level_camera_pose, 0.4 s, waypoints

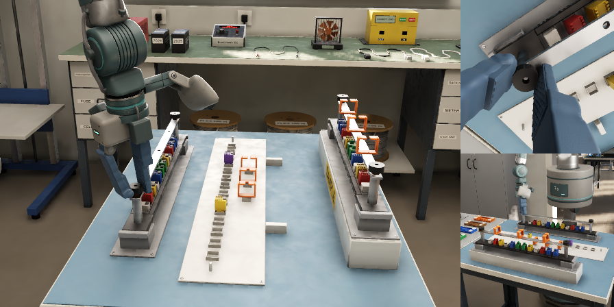R -154 399 832, 9 99 8, 77 -12 63, 22. Base. Camera 504, 0 38 93, 100 -1 0
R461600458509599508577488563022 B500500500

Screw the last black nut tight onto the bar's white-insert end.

R462600456512599499599488498015
